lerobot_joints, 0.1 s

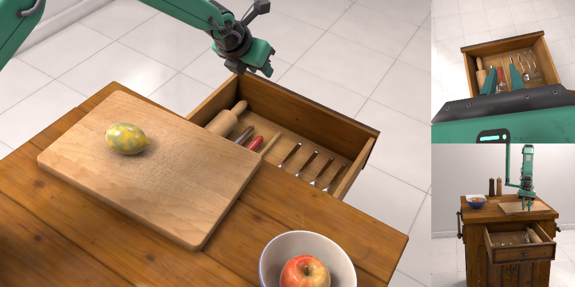R joints -28 44 84 12 -16, 603 327 988, 57 31 -76, 64 -74 18, 27. Camera 302 -461 1607, 19 67 -72, 98 -19 8
{"j1.pos": -28.5, "j2.pos": 43.5, "j3.pos": 83.9, "j4.pos": 12.0, "j5.pos": -16.2, "grip.pos": 25}

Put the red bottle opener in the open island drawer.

{"done": true}
